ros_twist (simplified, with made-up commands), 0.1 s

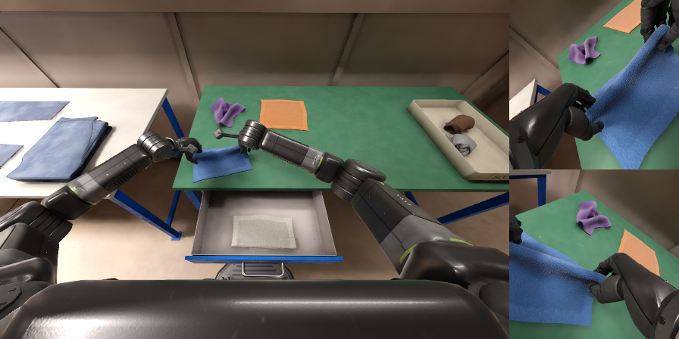R 543 51 872, 0 14 -99, 100 2 0, 0, tips 16 45 122, 19 61 125, 4 60 125, -12 54 122, -28 56 109. L 523 245 850, 3 -11 -99, -99 15 -5, 27, tips 15 -27 124, 21 -69 125, 4 -70 125, -12 -66 121, -28 -70 110. Base. Head 0 54. Camera 73 2 1414, 57 0 -82, 0 -100 0

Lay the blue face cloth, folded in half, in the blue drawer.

right_twist: {linear: {x: 0.000, y: 0.000, z: 0.000}, angular: {x: 0.00, y: 0.00, z: 0.00}}
right_gripper: {position: 0.000}
right_thumb: {thumb_x: 0.000, thumb_y: 0.000, thumb_z: 0.000}
right_index: {index_x: 0.000, index_y: 0.000, index_z: 0.000}
right_middle: {middle_x: 0.000, middle_y: 0.000, middle_z: 0.000}
right_ring: {ring_x: 0.000, ring_y: 0.000, ring_z: 0.000}
right_little: {little_x: 0.000, little_y: 0.000, little_z: 0.000}
left_twist: {linear: {x: -0.012, y: -0.005, z: 0.002}, angular: {x: 0.00, y: 0.00, z: 0.00}}
left_gripper: {position: 0.039}
left_thumb: {thumb_x: 0.007, thumb_y: -0.026, thumb_z: -0.002}
left_index: {index_x: -0.003, index_y: 0.015, index_z: 0.003}
left_middle: {middle_x: 0.000, middle_y: 0.000, middle_z: 0.000}
left_ring: {ring_x: 0.000, ring_y: 0.000, ring_z: 0.000}
left_little: {little_x: 0.000, little_y: 0.000, little_z: 0.000}
cmd_vel: {linear: {x: 0.000, y: 0.000}, angular: {z: 0.00}}
head: {pan: 0.00, tilt: 0.00}
